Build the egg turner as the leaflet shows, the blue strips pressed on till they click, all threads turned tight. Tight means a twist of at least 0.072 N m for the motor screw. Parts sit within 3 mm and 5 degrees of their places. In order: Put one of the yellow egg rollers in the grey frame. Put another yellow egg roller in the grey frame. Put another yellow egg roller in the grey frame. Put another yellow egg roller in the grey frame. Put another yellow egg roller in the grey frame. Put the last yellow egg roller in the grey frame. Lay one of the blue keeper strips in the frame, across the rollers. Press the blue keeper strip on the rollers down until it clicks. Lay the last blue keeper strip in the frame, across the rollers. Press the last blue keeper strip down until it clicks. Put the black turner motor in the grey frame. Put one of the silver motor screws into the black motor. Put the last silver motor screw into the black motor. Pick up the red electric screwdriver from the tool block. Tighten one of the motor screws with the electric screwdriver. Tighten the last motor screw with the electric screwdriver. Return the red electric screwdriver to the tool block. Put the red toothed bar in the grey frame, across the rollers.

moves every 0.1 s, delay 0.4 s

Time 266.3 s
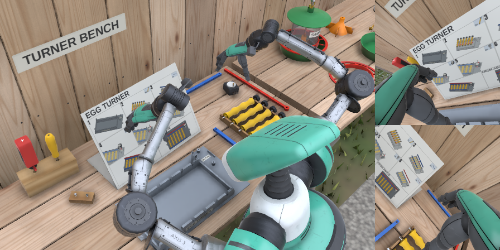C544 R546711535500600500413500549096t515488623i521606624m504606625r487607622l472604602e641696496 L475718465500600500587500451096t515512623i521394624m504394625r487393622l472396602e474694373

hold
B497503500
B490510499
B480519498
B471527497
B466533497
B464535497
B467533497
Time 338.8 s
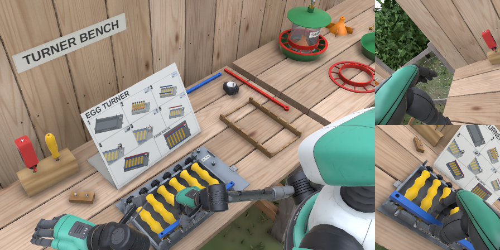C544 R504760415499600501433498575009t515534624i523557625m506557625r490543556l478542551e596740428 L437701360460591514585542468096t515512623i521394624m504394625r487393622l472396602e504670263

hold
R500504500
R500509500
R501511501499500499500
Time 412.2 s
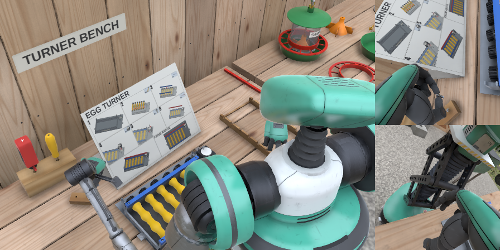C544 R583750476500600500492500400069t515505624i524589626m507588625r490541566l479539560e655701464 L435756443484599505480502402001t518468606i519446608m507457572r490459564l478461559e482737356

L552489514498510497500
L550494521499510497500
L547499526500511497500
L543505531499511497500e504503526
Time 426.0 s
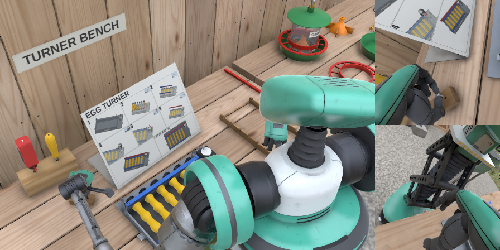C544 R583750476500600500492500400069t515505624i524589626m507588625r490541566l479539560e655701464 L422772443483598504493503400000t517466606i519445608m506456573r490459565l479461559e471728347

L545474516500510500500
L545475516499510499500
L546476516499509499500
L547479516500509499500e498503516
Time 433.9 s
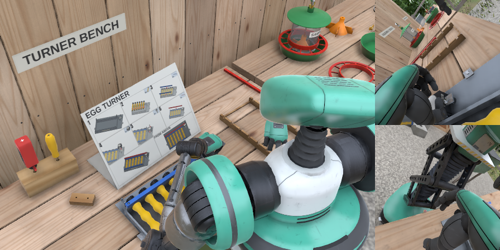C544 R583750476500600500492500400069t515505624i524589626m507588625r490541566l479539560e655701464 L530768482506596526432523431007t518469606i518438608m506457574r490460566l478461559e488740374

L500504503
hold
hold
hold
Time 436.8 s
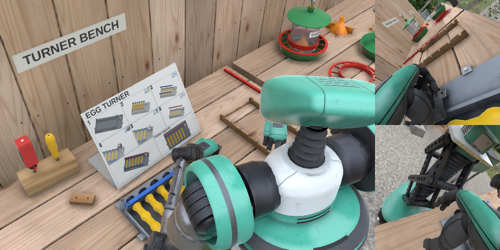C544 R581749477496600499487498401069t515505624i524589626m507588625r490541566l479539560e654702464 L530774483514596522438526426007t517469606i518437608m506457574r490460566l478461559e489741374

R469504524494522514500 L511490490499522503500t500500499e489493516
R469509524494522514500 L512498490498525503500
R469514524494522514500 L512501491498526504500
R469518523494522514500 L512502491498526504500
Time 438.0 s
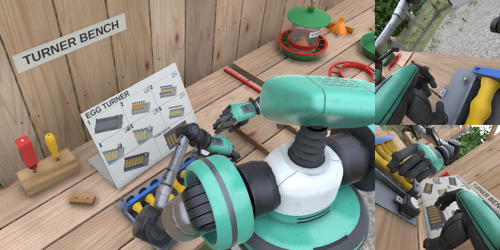C544 R539757509438578504428445458069t515505624i524589626m506588625r490541566l479539560e639720459 L540765470514599507401515493017t517476606i517431608m506457574r490460566l478461559e483733391

L514505491499524504500e508488523
L513508491499522503500e503484523
L510516492499518503500e503487519
L507523494499514502500e508494512
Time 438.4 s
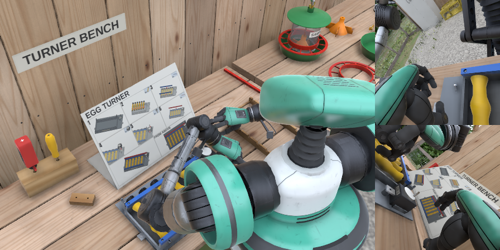C544 R534763512433574509428439468069t515505624i524589626m506588625r490541566l479539560e634725457 L546766465510600499407509535017t517476606i517431608m506457574r490460566l478461559e488729404

L504517496499508501500
hold
hold
hold
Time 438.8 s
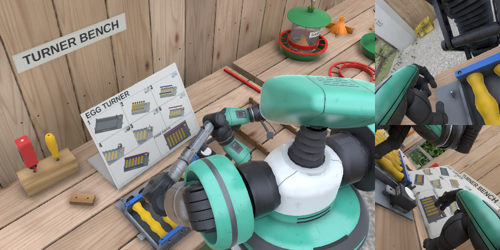C544 R534763512433574509428439468069t515505624i524589626m506588625r490541566l479539560e634725457 L550771462504600496420506560017t517476606i517431608m506457574r490460566l478461559e489724411

hold
hold
R500500499
hold
hold
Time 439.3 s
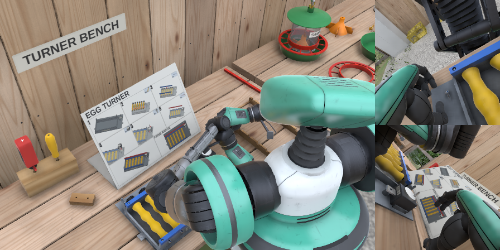C544 R534763512433574509428439468069t515505624i524589626m506588625r490541566l479539560e634725457 L551775461503600494424506565017t517476606i517431608m506457574r490460566l478461559e491724412

hold
L495504495501501500500
L490509491502501500500
R499500500 L492512493502501499500
L497511498
L499506500
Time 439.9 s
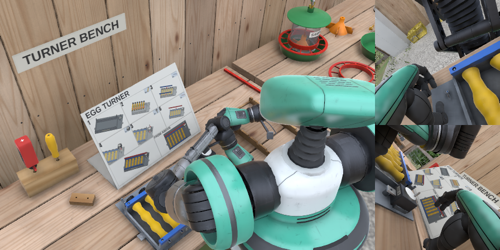C544 R534763512433574509428439468069t515505624i524589626m506588625r490541566l479539560e635725457 L551775461503600495424506565017t517476606i517431608m506457574r490460566l478461559e491724412

hold
L500500500
hold
hold
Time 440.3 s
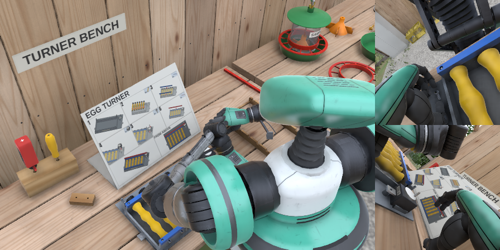C544 R533763512433574509428439468069t515505624i524589626m506588625r490541566l479539560e634725457 L548780459504600497425505566017t517476606i517431608m506457574r490460566l478461559e489726409

L501501500
L501502500
hold
hold
L500502500
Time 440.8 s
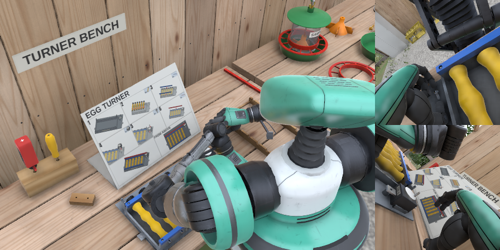C544 R533763512433574509428439468069t515505624i524589626m506588625r490541566l479539560e634725457 L548780459504600497425505566017t517476606i517431608m506457574r490460566l478461559e489726409

L500503500
L500503500
Lt500500501
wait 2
L500502500
L500501500i499499500
Lt500501502
hold
L500501500
L500501500i500501500
Lt500498501i500503500
Lt500495500i500505500
Li501505500
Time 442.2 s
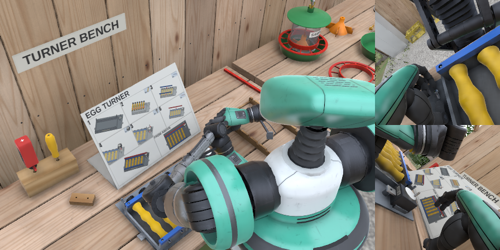C544 R533763512433574509428439468069t515505624i524589626m506588625r490541566l479539560e634725457 L549780459504600497425505566017t517475606i517430608m506457574r490460566l478461559e489726409

Li500505500
Li501505500
Lt500499500i500505500
Lt501498500i501505500
Lt500497500i500505500
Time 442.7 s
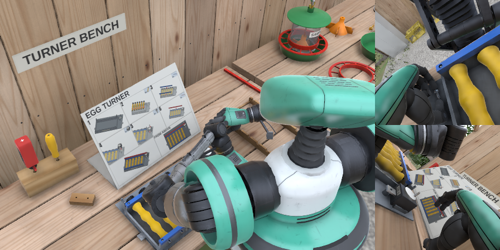C544 R533763512433574509428439468069t515505624i524589626m506588625r490541566l479539560e634725457 L548780459504600497425505566011t517472606i517434608m506457574r490460566l478461559e489726409

Lt500499501i500501500
Lt500499499i500502498m500500499r500500499l501500499
Lm500500497r500500497l501500498
Ll501500497
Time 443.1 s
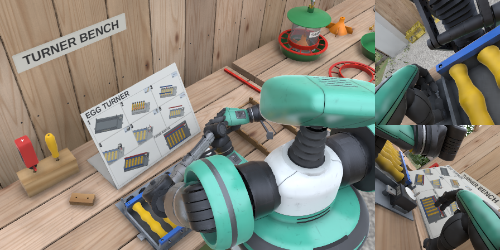C544 R534763512433574509428439468069t515505624i524589626m506588625r490541566l479539560e634725457 L549780459504600497425505566006t517470606i518440608m506457574r490460566l478461559e489726409

Lm500500497r500500497
hold
Lm500500497r500499498l500499499
hold
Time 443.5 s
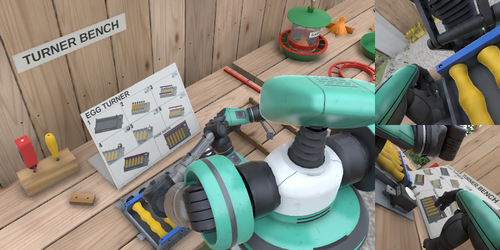C544 R534763512433574509428439468069t515505624i524589626m506588625r490541566l479539560e634725457 L549780459504600497425505566006t517469606i518440608m506457573r490460564l479461559e489726409

hold
L500499500
hold
L502499501500497500500
L504499503500493500500
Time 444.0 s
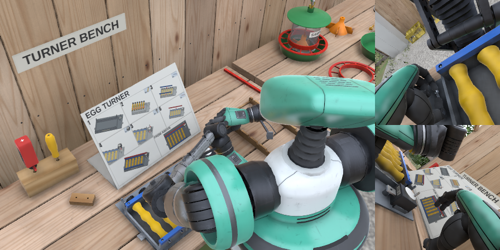C544 R534763512433574509428439468069t515505624i524589626m506588625r490541566l479539560e634725457 L549781459504600497425505566006t517469606i518440608m506457568r490459561l479460556e489726409

L505499504500489500500
L505499504500486500500
L506500504500483500500
L506500504500482500500
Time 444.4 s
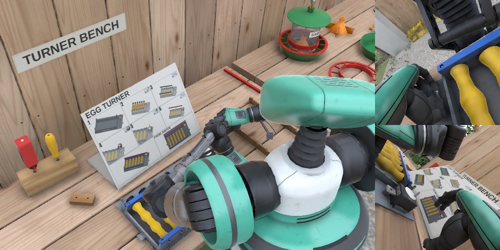C544 R533763512433574509428439468069t515505624i524589626m506588625r490541566l479539560e634725457 L549780459504600497423505564006t517469606i518440607m506457568r490459561l479460556e489726409

L504500503500482500500
L503499502501481500500
L503499502501481500500
L503500501500482499500
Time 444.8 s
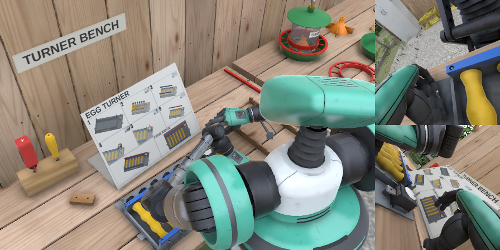C544 R533763512433574509428439468069t515505624i524589626m506588625r490541566l479539560e634725457 L552780461504600497411505545006t517469606i518440607m506457568r490459561l479460556e488728406

L503500501500482499500
L503500501500482500500
L503499501500482500500
L502499501501481500500
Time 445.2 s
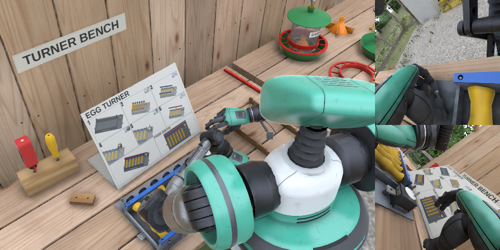C544 R533763512433574509428439468069t515505624i524589626m506588625r490541566l479539560e634725457 L553780463505600499401505516006t517469606i518440607m506457568r490459561l479460556e486731399

L501500501501481500500
L502500501500482500500
L501500500500482500500
L501500500500482500500
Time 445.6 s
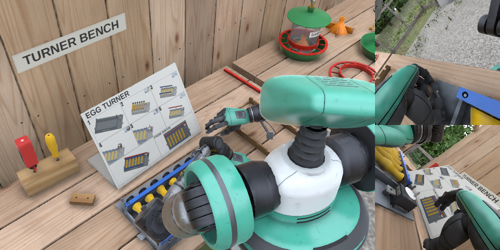C544 R534763512433574509428439468069t515505624i524589626m506588625r490541566l479539560e634725457 L554780463505600500400505491006t517469606i518440607m506457568r490459561l479460556e484733394

L501499500500482500500
L501499499501482500500
L500500499501481500500
L500500499500481500500
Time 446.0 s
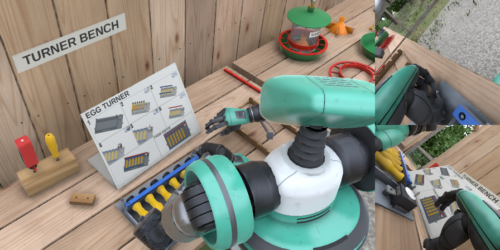C544 R533763512433574509428439468069t515505624i524589626m506588625r490541566l479539560e634725457 L555780463504600501407504464006t517469606i518440607m506457568r490459561l479460556e484735387

L500500499500482500500
L500500499500482500500
L500500498500482500500
L500500498500482500500
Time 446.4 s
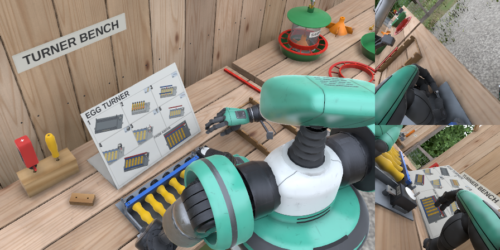C544 R533763512433574509428439468069t515505624i524589626m506588625r490541566l479539560e634725457 L555780463504600503421505439006t517469606i518440607m506457568r490459561l479460556e485738380

L499500497500481500500
L499500497500481500500
L499500497500482501500
L499500497500482501500
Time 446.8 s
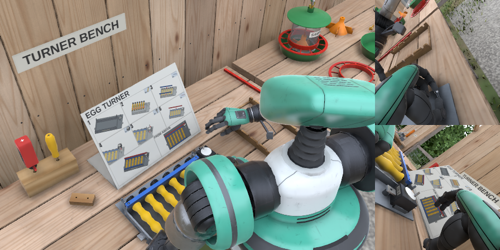C544 R533763512433574509428439468069t515505624i524589626m506588625r490541566l479539560e634725457 L555780463503600503443505418006t517469606i518440607m506457568r490459561l479460556e492742372

L499500497500482500500
L499500497500482500500
L499500497500482501500e518502491
L499500496500482501500e512501495
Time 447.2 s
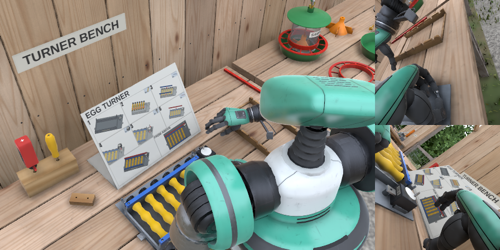C544 R533763512433574509428439468069t515505624i524589626m506588625r490541566l479539560e634725457 L555780462502600504468504405006t517469606i518440607m506457568r490459561l479460556e500744366

L499500497500484500500e504501500
L499500498500488500500e498500504
L499500499500494501500
L500500499500498501500
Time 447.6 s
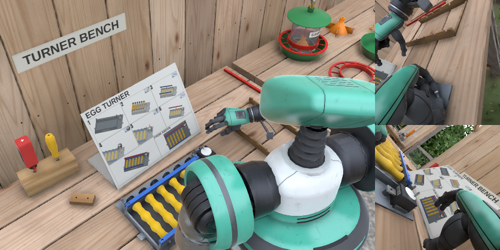C544 R534763512433574509428439468069t515505624i524589626m506588625r490541566l479539560e634725457 L554780461501600504492504400006t517469606i518440607m506457568r490459561l479460556e506745362

hold
hold
L500501500
L500503500
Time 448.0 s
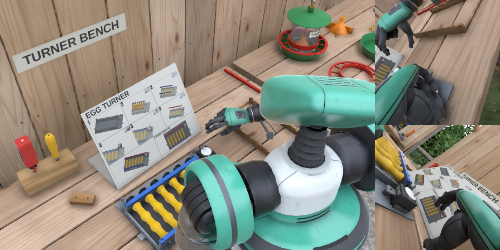C544 R533763512433574509428439468069t515505624i524589626m506588625r490541566l479539560e634725457 L554780460500600505506505400006t517469606i518440607m506457568r490459561l479460556e507745363

hold
L500502500
hold
hold
L500501500i500502500l500500499
